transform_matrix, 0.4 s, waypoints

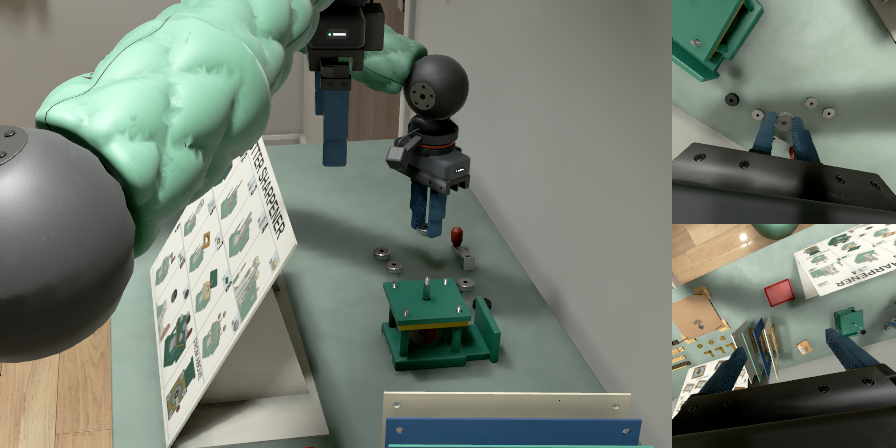R 722 -84 443, 0 0 -100, 0 100 0, 110. L 899 366 101, 0 0 -100, -57 83 0, 23. Camera 647 -1041 845, 8 88 -46, 100 -7 2
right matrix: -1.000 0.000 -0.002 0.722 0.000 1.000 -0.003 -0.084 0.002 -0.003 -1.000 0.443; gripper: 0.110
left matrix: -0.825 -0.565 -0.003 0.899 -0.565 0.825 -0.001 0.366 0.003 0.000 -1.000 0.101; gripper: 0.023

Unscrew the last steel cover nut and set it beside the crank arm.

right matrix: -1.000 0.000 -0.002 0.722 0.000 1.000 -0.002 -0.084 0.002 -0.002 -1.000 0.443
left matrix: -0.961 -0.278 -0.005 0.917 -0.278 0.961 0.006 0.431 0.003 0.007 -1.000 0.047; gripper: 0.015
